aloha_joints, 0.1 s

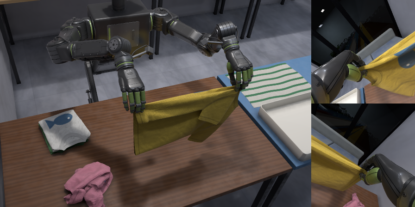R joints 106 23 -79 67 -124 69 -134, 699 -124 383, 36 1 -93, 93 0 36, 2, tips 16 42 123, 21 59 125, 4 58 125, -12 55 122, -28 57 109. L joints 86 27 -35 67 37 -80 17, 701 263 383, 36 0 -93, -93 1 -36, 3, tips 16 -40 123, 20 -58 125, 4 -59 125, -12 -54 122, -27 -56 110. Torso joints 334. Base. Camera 1447 -396 1138, -67 30 -68, 36 93 6
[1.501, 0.468, -0.606, 1.166, 0.653, -1.399, 0.294, 0.03, 0.016, -0.040, 0.123, 0.020, -0.058, 0.125, 0.004, -0.059, 0.125, -0.012, -0.054, 0.122, -0.027, -0.056, 0.110, 1.849, 0.400, -1.372, 1.165, -2.160, 1.212, -2.332, 0.02, 0.016, 0.042, 0.123, 0.021, 0.059, 0.125, 0.004, 0.058, 0.125, -0.012, 0.055, 0.122, -0.028, 0.057, 0.109, 0.334, 0.000, 0.000, 0.000]

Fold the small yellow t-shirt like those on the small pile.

[1.512, 0.450, -0.612, 1.137, 0.640, -1.376, 0.289, 0.00, 0.016, -0.046, 0.121, 0.020, -0.053, 0.123, 0.004, -0.058, 0.124, -0.012, -0.054, 0.122, -0.027, -0.057, 0.110, 1.850, 0.397, -1.371, 1.141, -2.165, 1.190, -2.346, 0.00, 0.016, 0.048, 0.121, 0.021, 0.055, 0.123, 0.004, 0.057, 0.124, -0.012, 0.054, 0.122, -0.028, 0.057, 0.109, 0.334, 0.000, 0.000, 0.000]
